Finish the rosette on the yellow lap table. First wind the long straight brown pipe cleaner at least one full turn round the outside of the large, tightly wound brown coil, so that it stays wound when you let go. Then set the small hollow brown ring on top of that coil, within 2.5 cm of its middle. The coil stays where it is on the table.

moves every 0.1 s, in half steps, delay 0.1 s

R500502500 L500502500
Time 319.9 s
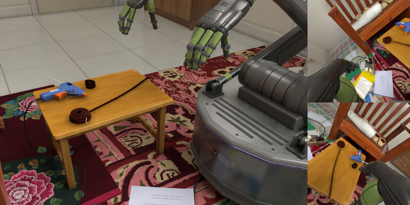C531 R492573489501600500415501448096t515488623i521606624m504606625r487607622l472604602e573522544 L535564407500600501585499552096t515512623i521394624m504394625r487393622l472396602e619556401

R500508500 L500508500
R500522500e500516500 L500522500e498518501
R500536500e501534502 L500536500e496536501
R500542500e499542503 L500542500e494544502
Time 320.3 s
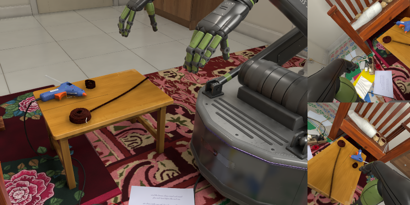C531 R492577489501600500415501448096t515488623i521606624m504606625r487607622l472604602e573525544 L535569407500600501585499552096t515512623i521394624m504394625r487393622l472396602e619559401

R501534502e501532502 L500534500e495536504
R500520500e499518503 L500520500e496520501
hold
hold
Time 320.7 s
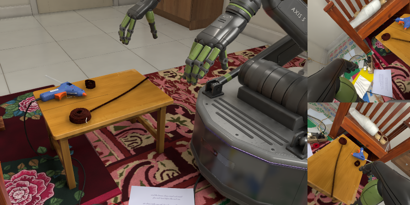C531 R492581489501600500415501448096t515488623i521606624m504606625r487607622l472604602e573530544 L535573407500600501585499552096t515512623i521394624m504394625r487393622l472396602e619565401

hold
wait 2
R500502500i499500500m500490500r500497501
Ri497500500m500466493r500476499l501488505
Ri495500500m501445471r501442481l505457504
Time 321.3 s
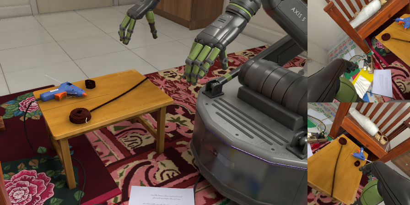C531 R492581489501600500415501448096t515488623i520606624m504593625r487599623l472602604e573530544 L535573407500600501585499552096t515512623i521394624m504394625r487393622l472396602e619564401

Ri495500500m502451457r502440455l507437480
Rm501473462r502462451l505450456
Rr501489467l503478458
Rm501497492
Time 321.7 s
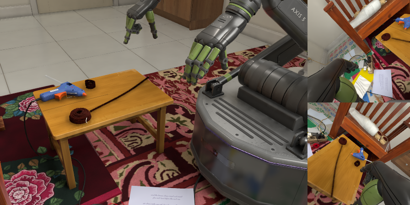C531 R492581489501600500415501448072t515488623i515605624m506544580r489540573l478537569e573530544 L535573407500600501585499552096t515512623i521394624m504394625r487393622l472396602e619564401

Rm501500494r501500497
Rr501500498l501500498
Rr501500498l501500498
Rr500500498 Lt517491502i501493497m500497500
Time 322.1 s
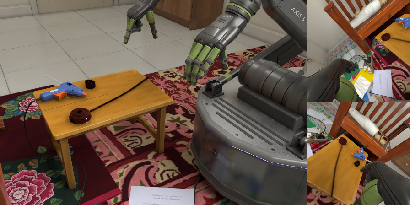C531 R492581489501600500415501448072t515488623i515605624m507544574r490539569l479538562e573530544 L535573407500600501585499552096t515512623i521394624m504394625r487393622l472396602e619564401

Rr500500498l500500498 Lt548461497i502480490m500484497r499492498l499498499
Lt559431479i504471482m500471491r498479491l496494496
Lt538412459i505469476m500463482r496474486l492488490
Rr500501499l500501499 Lt499421455m500470481r496473481l491486488
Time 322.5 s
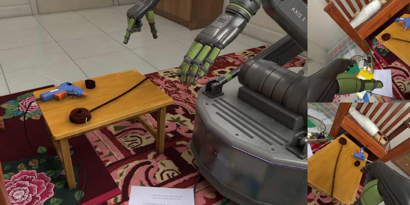C531 R492581489501600500415501448072t515488623i515605624m507544574r490539567l479538560e573530544 L535573407500600501585499552077t572464614i524371612m504371620r486379616l470392600e619564401

Lt481450470i502491490m500485488l492487487
Lt483478487m501495494r499494495l496494493
Lt490494498i501501501m501506505r500502502
Lt494506509i502509508m500553522r501530518l499504503
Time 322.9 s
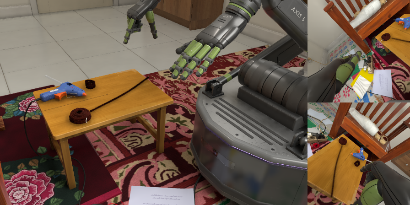C531 R492581489501600500415501448072t515488623i515605624m507544574r490540566l479539560e573530544 L535573407500600501585499552029t560399576i527360602m505350605r483359602l462381591e619564401

Lt488514515i503517514m500600501r505580511l505543515
Lt481519516i502520514m501598458r507599470l514576494
Lt478516510i501516509m502556442r505568443l516572460
Lt485507502m501514461r503525450l518534449
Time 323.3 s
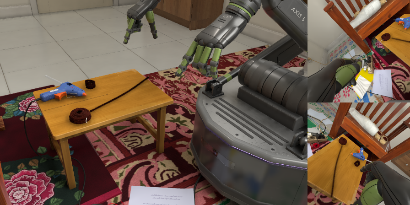C531 R492581489501600500415501448072t515488623i515605624m507544574r490540566l479539560e573530544 L535573407500600501585499552000t539417594i529385620m506460580r490462584l473458587e619564401

Lt494504500i500502500m500501488l506505471
Lt499503501i500501500m500500494r500500494l500500492
Lm500499495r500499495l500500497
Lt500502501i501498498
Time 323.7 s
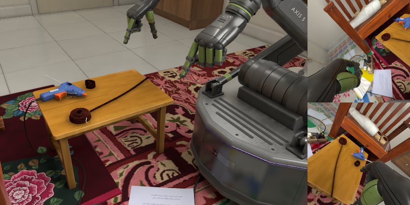C531 R492581489501600500415501448072t515488623i515605624m507544574r490540566l479539560e573530544 L535573407500600501585499552000t533421595i528393624m505460565r490463561l479463557e619564401

Lt499501500i501497498
Li501496497
Li500496497
Li500496497
Rt500501501i500498501 Li500496497
R495508487500508500500t500512501i500483499 L497508508499506503500i501496497e499504486
R485514467500520500500 L490518519500518506500i501496497e500508461
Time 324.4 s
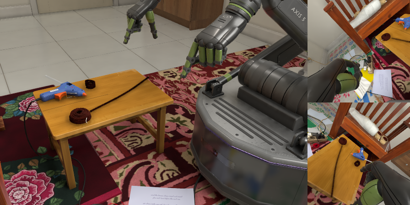C531 R492581489501600501414501448071t515488623i515604624m507544574r490540566l479539560e573532543 L535573407500600501585500552000t532422595i528394624m505460564r490463559l478463555e619565400

R472520445500532500500t500513501i500487495 L483530533500530511500i501496497e499510432
R462526427500544500500i501487483 L478542547498542516500i500496497e497506417
R457530414500552500500t500504497i501489485 L473552556498552518500i500496497e503502426
R456530410501554502500t500506493i501490489 L470556561499556520500i500496497e504500438
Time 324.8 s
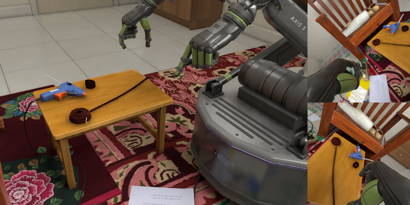C531 R485586475501600500404501473044t515503625i516580614m507544574r490540566l479539560e566550526 L531580415491600501595508529000t532422595i528394624m505460564r490463559l478463555e619566385

R455530408501554502500t500511485i501491497 L469556564500558522500i501497497
R453530409501554502500t501511484 L469558564500558522500
R453530409501554502500t501510488 L469558564500558522500i500503500
R454530406500556500500t501510495i500496501e439520378 L469558562500558522500i500498499
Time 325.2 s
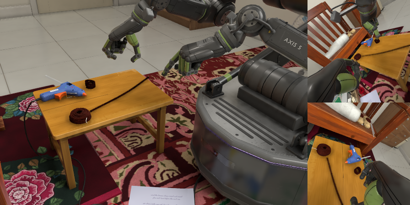C531 R476593455501600500401501513026t516515609i517569607m507544574r490540566l479539560e557564494 L524592429478597507597523488000t532422595i529392622m505460564r490463559l478463555e616565374

R457530407500554500500t501511499e418498408 L466556554501548519500
R454532411501554502500t500502499i501497499e408484416 L464558544501534513500
R459538424499548503500t501506497i502491495m500500497r500500497l500500498e419478427 L463556536501520508500
R465548445499538503500t500501500i500499500m499500500r499500500l500499500e433476445 L463552526
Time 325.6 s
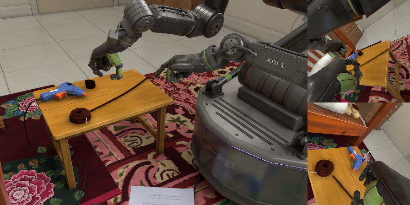C531 R466599435501600500413500550016t517524606i518566607m507544574r490540566l479539560e539562475 L517604439471594514586533460000t532422595i529390621m505460564r490463559l478463555e606563371

R473558470498524501500t500502501i499502502m500500501r500500501l500500501e448478471 L467544520
R480562493t500500501i499501501r500500501l500500501e460482501 L474536515
R486558508t500501500i499502500m500500501e469488514 L485524510
R491546510500500500500i500501500e481492512
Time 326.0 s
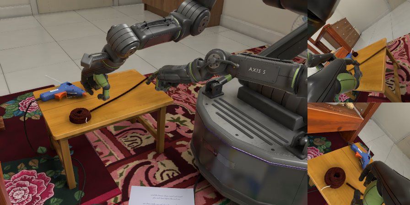C531 R461611430500600500422500562012t517527606i518564607m507544574r490540566l479539560e530558473 L511612443470594515584534459000t532422595i529390621m505460564r490463559l478463555e602563376

R496528506
R499512503
hold
R500502500
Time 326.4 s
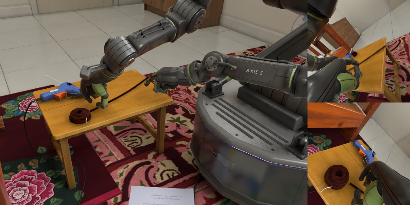C531 R460616431500600500422500562012t517528606i518566608m506544574r490540566l479539560e529557473 L510613443469594515584534459000t532422595i529390621m505460564r490463559l478463555e602563377

hold
hold
hold
L498504501
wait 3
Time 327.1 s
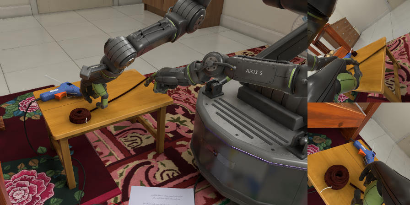C531 R460616431500600500422500562012t517528606i518566608m506544574r490540566l479539560e529557473 L510613443469594515584534459000t532422595i529390621m505460564r490463559l478463555e602563377

R500504500
R502510499
R502512499
R503514501
R503514501
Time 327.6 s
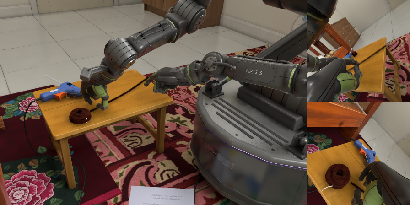C531 R460617431500600500422500562012t517528606i518566608m506544574r490540566l479539560e529557473 L510613443469594515584534459000t532422595i529390621m505460564r490463559l478463555e602563377

R500514500
R500512500
R500512500
R500514500
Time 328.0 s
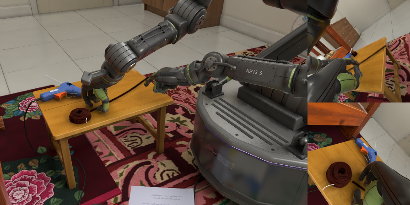C531 R461620431500600500422500562012t517528606i518566608m506544574r490540566l479539560e530558472 L510613443469594515584534459000t532422595i529390621m505460564r490463559l478463555e602563377

R500512500
R501500502
Rt501500501
hold
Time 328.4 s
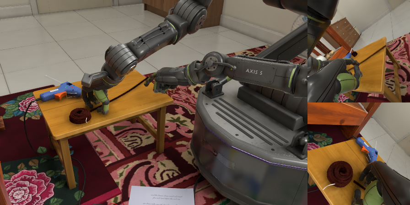C531 R461621431500600500422500562012t517528606i518566607m506544574r490540566l479539560e530558472 L510613443469594515584534459000t532422595i529390621m505460564r490463559l478463555e602563377

R500502500
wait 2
Rt500505500i500495501
Ri500495500
hold
Rt500502500i501495500
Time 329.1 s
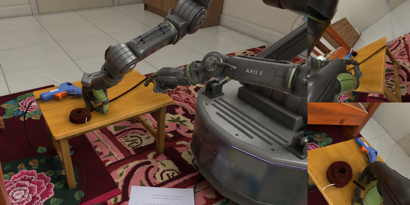C531 R460621431500600500422500562006t517532607i518562608m506544574r490540566l479539560e530558472 L510613443469594515584534459000t532422595i529390621m505460564r490463559l478463555e602563377

Ri501495500
Rt500502500i501495500
Rt500503500i500495500
Rt500503500i500495500
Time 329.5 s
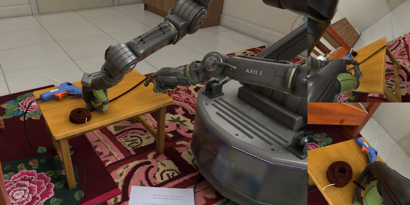C531 R460621431500600500422500562001t517534607i519557608m506544574r490540566l479539560e530558472 L510613443469594515584534459000t532422595i529390621m505460564r490463559l478463555e602563377

Rt500503500i500495500
Rt500503499i501495499
Rt500504499i501495499
Rt500502499i501497499
Rt500503498i500497498m500500499
Rt501507496i501494496m500500497r500500498l501500498
Rt501509495i502492495r500500497
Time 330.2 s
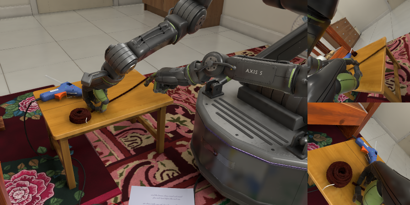C531 R460621431500600500422500562000t518536607i519553608m506544573r490540565l479539559e530558472 L510613443469594515584534459000t532422595i529390621m505460564r490463559l478463555e602563377

Rm500500497l501500497
R503498503i500492496m500500497r500500497
R512486508i498493496m500500497r500500497l501500497
R525478520500502500500m500500497r500500497
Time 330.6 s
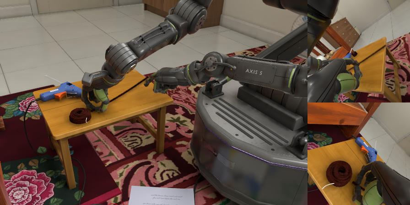C531 R462619431500600500422500562000t518536607i519553608m506544569r490540562l479539556e530558474 L510613443469594515584534459000t532422595i529390621m505460564r490463559l478463555e602563377

R541482533500504500500m500500497r500500497l500500498
R550492540500506500500m500500497r500500497l500500498
R553498541500506500500m500500497l500500498
R547504537500512500500m500500497r499501498l500501498
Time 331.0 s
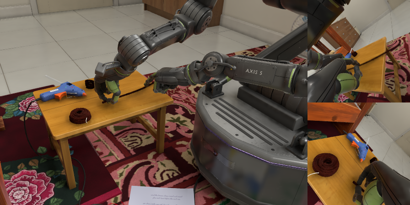C531 R471616439500600500424500565000t518536607i519553608m506544565r491540558l479539553e538561483 L510613443469594515584534459000t532422595i529390621m505460564r490463559l478463555e602563377

R535512529500526500500m500501498
R524516518500536500500m500501498l500501499 L493504505
R518518512500534500500r500502499l500501499 L474512515e468492513
R509514507500524500500 L457522521e446484517
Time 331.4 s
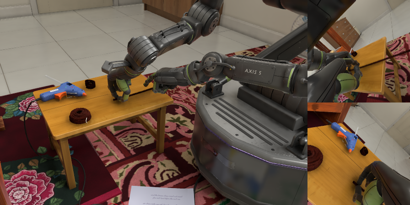C531 R478619444500600500440500580000t518536607i519553608m506545563r490541557l478540552e543563481 L508614445469594516584534459000t532422595i529390621m505460564r490463559l478463555e599562378

R503508503500512500500l500501499 L460532518e446482521
Rr500501499 L471532514e462486519
L486518508
R500502500
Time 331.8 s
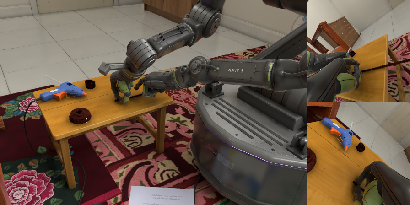C531 R478620444500600500444500583000t518536607i519553608m506545563r490543556l478541551e543563480 L501619447470594515584534459000t532422595i529390621m505460564r490463559l478463555e591559382

L500502500
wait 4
R501502502
hold
hold
R500502500
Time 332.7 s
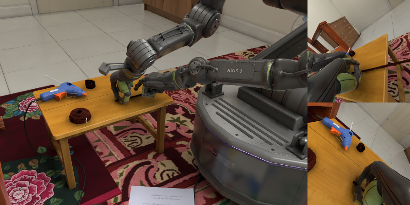C531 R478620445500600500444500583000t518536607i519553608m506545563r490543556l478541551e543563480 L501619447470594515584534459000t532422595i529390621m505460564r490463559l478463555e591559382

hold
Le491494488
L501502502e479488480
Le473484474
Le471484475
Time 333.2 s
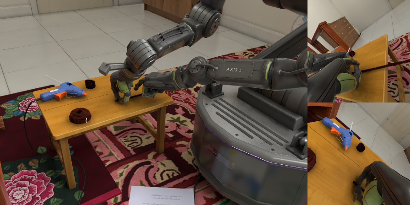C531 R478620445500600500444500583000t518536607i519553608m506545563r490543556l478541551e543563480 L501619448469594515584534459000t532422595i529390621m505460564r490463559l478463555e587558380

R500502500 L500502500e469482476
Le474484482
L500508500
L500512500
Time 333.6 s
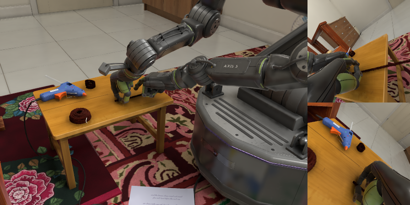C531 R478620445500600500444500583000t518536607i519553608m506545563r490543556l478541551e543563480 L501619447470594515584534459000t532422595i529390621m505460564r490463559l478463555e583555377

L501512502
L501512502
L501512502
L498512501
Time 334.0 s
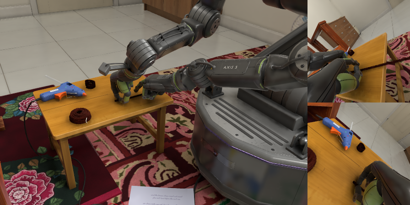C531 R478620444500600500444500583000t518536607i519553608m506545563r490543556l478541551e543563480 L502622447470594515585534459000t532422595i529390621m505460564r490463559l478463555e584556378

L498512501
L500514500
L500502500
hold
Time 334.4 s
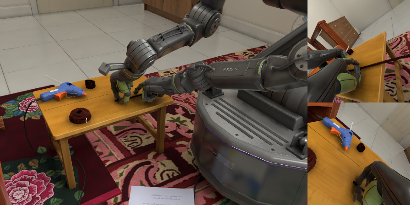C531 R478620444500600500444500583000t518536607i519553608m506545563r490543556l478541551e543563480 L501623448469594516584534459000t532422595i529389621m505460564r490463559l478463555e584556380

Li500502501
L501502502
hold
hold
R500502500500482500500
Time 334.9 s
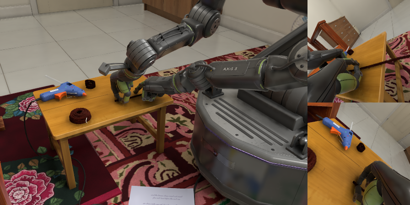C531 R478620445500600500444500583000t518536607i519553608m506545563r490543556l478541551e543563480 L501623447470594515584534459000t532422595i529390621m505460564r490463559l478463555e584556379

R501504497500460500500
R501504497500434500500
R500504496500414500500
R503502497500404500500e484472607
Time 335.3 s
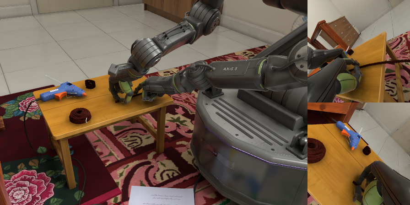C531 R478620444500600500419500558000t518536607i519553608m506545563r490543556l478541551e544562493 L501623447470594515584534459000t532422595i529390621m505460564r490463559l478463555e584556379

R505502496500402500500
R506502498500402500500 Li501502500
R506502498500402500500e451436593
R506502500497402499500
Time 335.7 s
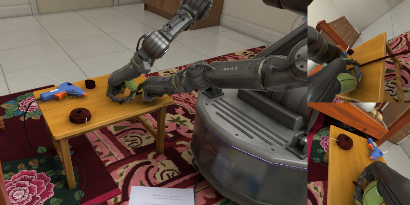C531 R479620443500600501400500490000t518536607i519553608m506545563r490543556l478541551e536552513 L501623447470594515584534459000t532422595i529390621m505460564r490463559l478463555e584556379

R504502500499402498500
R507502502499406498500 Li500502501
R505502502499412498500 Li499502501
R500502506498442501500
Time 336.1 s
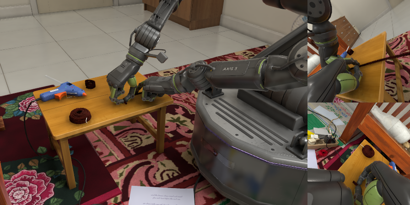C531 R480620443500600501431501427000t518536607i519553608m506545563r490543556l478541551e521536523 L501623447470594515585534459000t532422595i529390621m505460564r490463559l478463555e584556379

R496502506498480501500
R500502500499520498500
R497502497499552498500
R489500494498562501500e551554486
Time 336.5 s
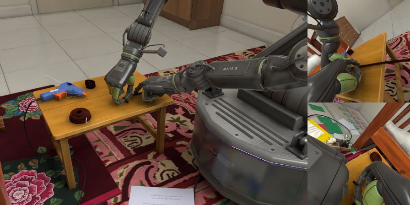C531 R480620443500600500436501423000t518536607i519553608m506545563r490543556l478541551e523537523 L501623448470594515584534459000t532422595i529391621m505460564r490463559l478463555e584556379

R476500488501554502500 Li500501501
R464502480501538502500
R459502473500526500500
R460502475500514500500 Li500501500
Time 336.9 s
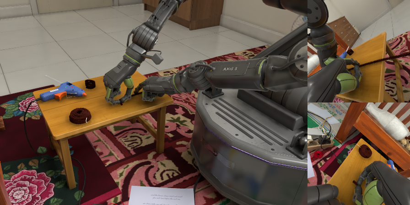C531 R474620440500600500413500450000t518536607i519553608m506545563r490543556l478541551e527546515 L501623447470594515584534459000t532422595i529390622m505460564r490463559l478463555e584556379

R468502478
R480502487
hold
hold
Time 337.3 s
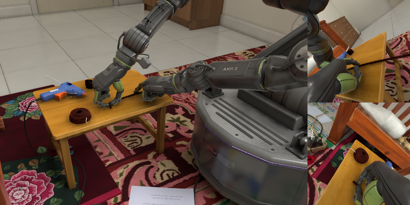C531 R469620436500600500411500453000t518536607i519553608m506545563r490543556l478541551e525547511 L501623447470594515584534459000t532422595i529390621m505460564r490463559l478463555e584556379

hold
Rt500508496
Rt500503497i500499498m500499504r500500503l501499502
Rt500497500i499507499m500498508r500498508l501498505
Rt500495500i499510500m500499507r500498506l501498508
